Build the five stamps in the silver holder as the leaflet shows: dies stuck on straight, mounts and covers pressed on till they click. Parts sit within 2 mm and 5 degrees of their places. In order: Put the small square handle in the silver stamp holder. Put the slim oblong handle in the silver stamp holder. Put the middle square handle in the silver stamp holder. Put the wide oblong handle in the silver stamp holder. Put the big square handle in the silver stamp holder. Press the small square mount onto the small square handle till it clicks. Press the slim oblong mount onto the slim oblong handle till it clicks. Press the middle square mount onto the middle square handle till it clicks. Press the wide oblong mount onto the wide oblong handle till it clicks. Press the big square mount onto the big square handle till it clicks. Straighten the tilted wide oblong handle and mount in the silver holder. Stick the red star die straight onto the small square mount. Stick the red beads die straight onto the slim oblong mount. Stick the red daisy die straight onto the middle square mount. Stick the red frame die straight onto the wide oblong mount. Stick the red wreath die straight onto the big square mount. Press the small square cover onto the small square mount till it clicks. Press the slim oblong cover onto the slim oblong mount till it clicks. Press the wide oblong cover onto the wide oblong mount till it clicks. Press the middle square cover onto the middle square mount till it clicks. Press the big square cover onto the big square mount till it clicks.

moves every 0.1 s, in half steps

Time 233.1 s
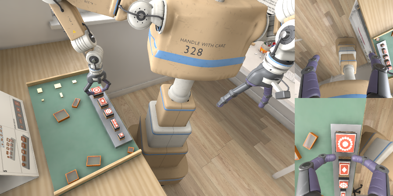C548 R463671403500600500586500551037t500473630i500527631e433552408 L592592337500600500400500490126t500575646i500426647e637515370

R549484412500504500500t500498500
R549486412500504500500
R552488410501506502500
R553490412501506502500
R554492414501506502500
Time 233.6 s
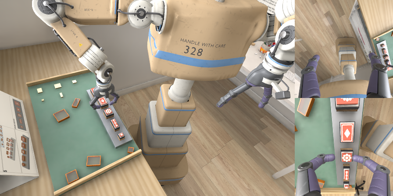C548 R476668379501600499588500548041t500471630i500529631e433570397 L591592337500600500400500490126t500575646i500426647e637515370

R555494418501506502500e537586414
R562496417501506502500e547568402
R562502419501504502500e554544399
R565506420501504502500e561524398
R566512422501504502500e563508404
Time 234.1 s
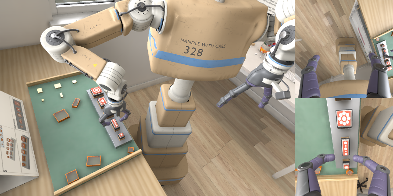C548 R491668357500600500590500543041t500471630i500529631e445584373 L592592337500600500400500490126t500575646i500426647e637515370

R568516423500504500500e569500410
R567522426500506500500e571498420
R565528431498506501500e572494428
R556530445498504501500e563490442
R540528460498504501500e548500464
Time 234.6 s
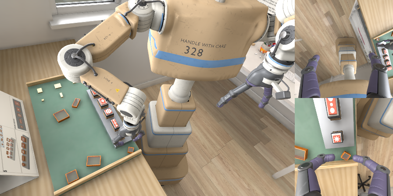C548 R508675338500600501592500539041t500471630i500529631e463583353 L592592337500600500400500490126t500575646i500426647e637515370

R524518480e527506483
R510510494e512504493
hold
R501498502
hold
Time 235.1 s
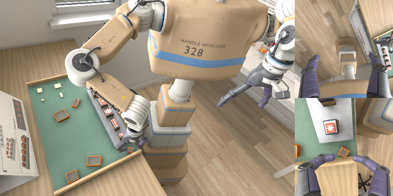C548 R510679335500600500592500538041t500471630i500529631e467584350 L591592337500600500400500490126t500575646i500426647e636515370

hold
R503508501
R503520501
R501526504
R501524504
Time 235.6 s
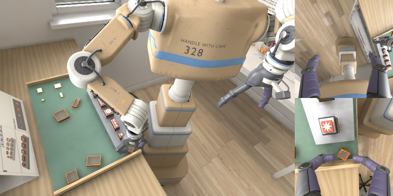C548 R511683335500600500592500538041t500471630i500529631e468586351 L591592337500600500400500490126t500575646i500426647e637515370

R501516504
R503508501
hold
hold
hold
Rt500506500i500495500
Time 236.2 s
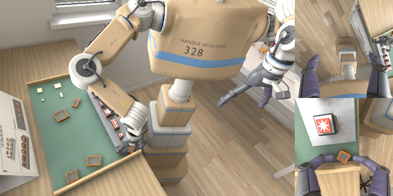C548 R511685335500600500592500538041t500471630i500529631e468588351 L591592337500600500400500490126t500575646i500426647e637515370

hold
Rt500506500i500495500
Ri500495500
Ri500495500
Rt500501500i500495500
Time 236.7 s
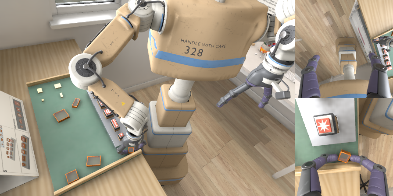C548 R511685335500600500592500538026t500478630i500521631e468588351 L591592337500600500400500490126t500575646i500426647e637515370

Rt500502500i500495500
Rt500503500i500494500
Rt500501499i500495498
Rt500508495i500486492
Rt500514491i500478485
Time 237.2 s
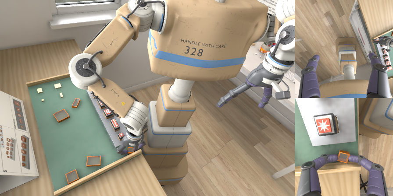C548 R511685335500600500592500538021t500479630i500517630e468588351 L591592337500600500400500490126t500575646i500426647e637515370

R501498504t500516491i500477485
R501492504t500517491i500476485
R501482504
R501468502
R501456502i500475484
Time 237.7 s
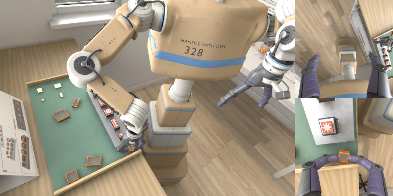C548 R510681335500600500592500538020t500480630i500517630e467586351 L591592337500600500400500490126t500575646i500426647e637515370

R492448512500496500500
R474444532500490500500
R458450547500484500500e451458524
R448462558500482500500e444456533
R452478553502484499500
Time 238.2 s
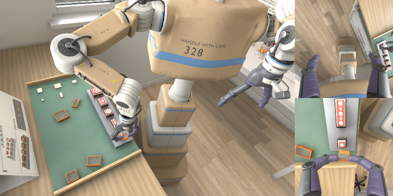C548 R501670345500600499588500548020t500480630i500517630e457577356 L591592337500600500400500490126t500575646i500426647e636515370

R469494536503488501500
R488504518501492502500
R497504508
R501502504
hold
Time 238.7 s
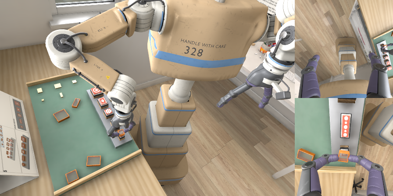C548 R498671348500600499585500552020t500480630i500517630e453577360 L592592337500600500400500490126t500575646i500426647e637515370

hold
hold
hold
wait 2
R503498503500490500500
R503500503500480500500
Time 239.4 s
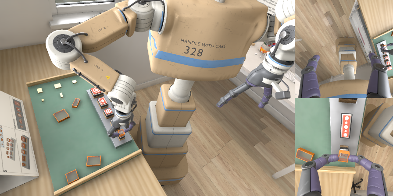C548 R498671348500600500583500556020t500480630i500517630e453577359 L591592337500600500400500490126t500575646i500426647e637515370

R503504503500480500500
R503506501500488500500
R503508501
R501510502
R501510504
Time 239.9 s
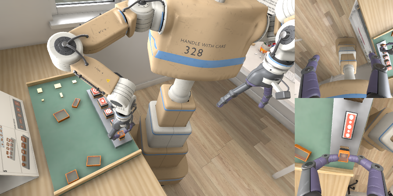C548 R499674348500600500578500562020t500480630i500517630e454578359 L591592337500600500400500490126t500575646i500426647e637515370

R501512504
R501512502
R501514502
R501516502
R501516502
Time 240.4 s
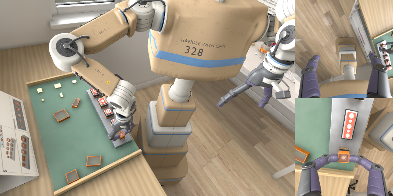C548 R499676348500600499578500562019t500481628i500517629e454580359 L592592337500600500400500490126t500575646i500426647e636515370

hold
hold
hold
R500502504
R499498507
R499496507
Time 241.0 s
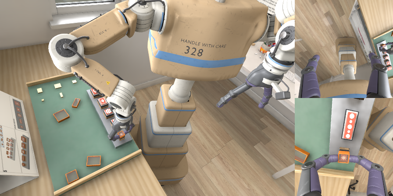C548 R499676348500600499578500562018t500481628i500516629e454580360 L591592337500600500400500490126t500575646i500426647e636516370

Rt500511495i500481491
Rt500504498i500493497
R500496506t500499500i500501500
Rt500497500i500503500
Rt500495500i500505500
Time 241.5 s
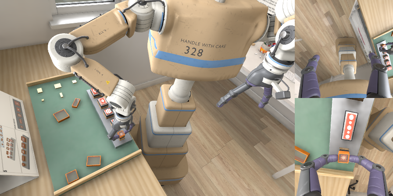C548 R498676348500600500578500562023t500479629i500519629e453580360 L591592337500600500400500490126t500575646i500426647e636515370

R501492504t500494502i500507501
R501484502t500495501i500507501
R501474502t500498501i500504501
R498472505500502500500i500502501
R486474514500510500500
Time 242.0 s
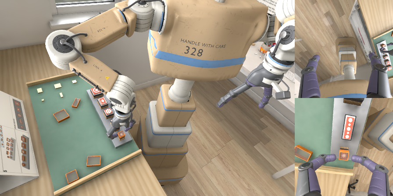C548 R498671349500600499579500561035t500474630i500525630e452577360 L592592337500600500400500490126t500575646i500426647e637515370

R468480528500518500500
R446488543500522500500
R428494557500524500500
R416502566500526500500
R417508568501526502500
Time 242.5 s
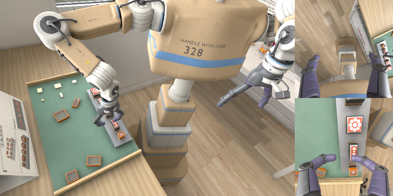C548 R481670362500600499590500543035t500474630i500525631e440574378 L591591337500600500400500490126t500575646i500426647e637515370

R415512568501526502500
R415514566500526500500
R415518566500526500500
R415520566500526500500
R415520566500526500500
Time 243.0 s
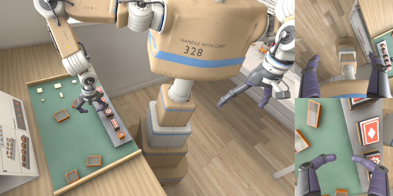C548 R458675379500600500598500521035t500474630i500525631e432566404 L591592337500600500400500490126t500575646i500426647e637515370

R415520566500526500500e497472574
R418518565498526501500
R423516561498526501500
R435514552500526500500
R453510538500522500500
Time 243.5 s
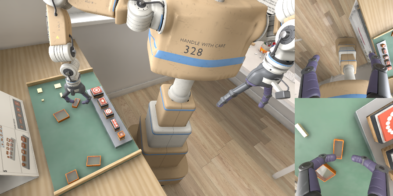C548 R438681393500600500600500498035t500474630i500525631e432561418 L591592337500600500400500490126t500575646i500426647e637515370

R474504521498514501500
R491500510498508501500
R500498504
hold
hold
R501504502
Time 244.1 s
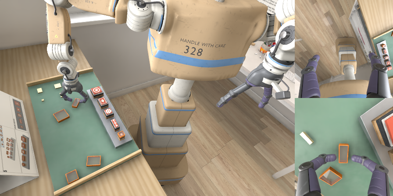C548 R435681395500600499600500492035t500474630i500525631e432560420 L591592337500600500400500490126t500575646i500426647e637515370

R499512503
R501514502
R501512502
R503508501
R503504503e500504483
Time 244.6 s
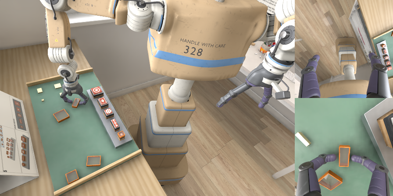C548 R435685395500600500600500492035t500474630i500525631e432562416 L591592337500600500400500490126t500575646i500426647e637515370

hold
R501498502
R500496500500500500500
Rt500506500i500495500
hold
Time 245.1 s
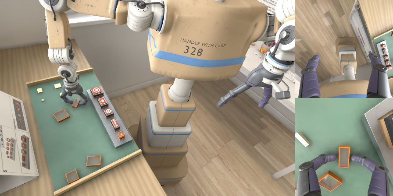C548 R435685395500600500600500492033t500475630i500525631e432562415 L591592337500600500400500490126t500575646i500426647e637515370

Ri500495500
Ri500495500
Rt500501500i500495500
Rt500502500i500495500
Rt500501499i500496498
Rt500507495i500487492
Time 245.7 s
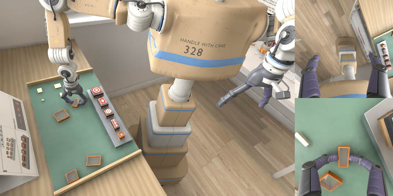C548 R435685395500600500600500492022t500480630i500518631e432562415 L592592337500600500400500490126t500575646i500426647e637515370

Rt500513492i500478486
Rt500514491i500478485
Rt500515492i500476486
R503490501
R504484500t500515492
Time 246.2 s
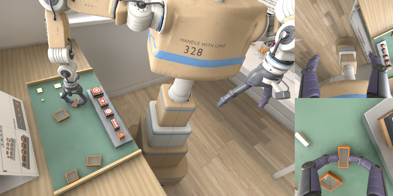C548 R435685395500600500600500492019t500481629i500517630e432562415 L591592337500600500400500490126t500575646i500426647e637515370

R512474497500494500500
R525468488500486500500
R548464474501480502500
R571466461500478500500
R582468452500476500500
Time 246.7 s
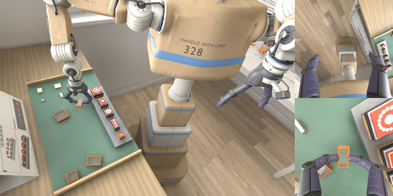C548 R444678390500600500600500505019t500481629i500517630e432560417 L592592337500600500400500490126t500575646i500426647e637515370

R586470451500476500500
R588472450500476500500
R590476449500476500500
R590480449500476500500
R588482450502476499500
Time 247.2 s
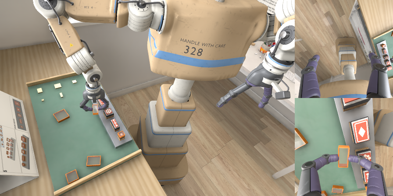C548 R467671376500600499596500526019t500481629i500517630e432567401 L591592337500600500400500490126t500575646i500426647e637515370

R588486450502476499500
R587490453500476500500
R575494457500476500500e542530401
R560496467500478500500
R541500479500482500500
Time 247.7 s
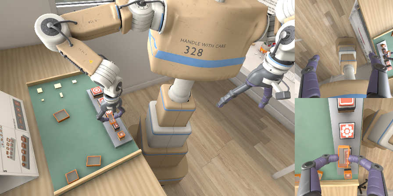C548 R486670364500600500589500546019t500481629i500517630e441576377 L592592337500600500400500490126t500575646i500426647e637515370

R522502491500488500500
R508504499
R504502500500498500500
R503500501
hold
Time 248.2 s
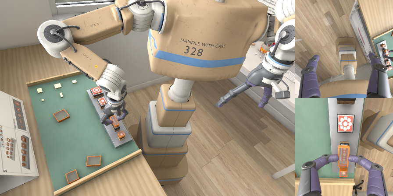C548 R489671362500600500586500551019t500481629i500517630e443578373 L591592337500600500400500490126t500575646i500426647e637515370

hold
hold
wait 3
R504504505
R506510504
R506512504
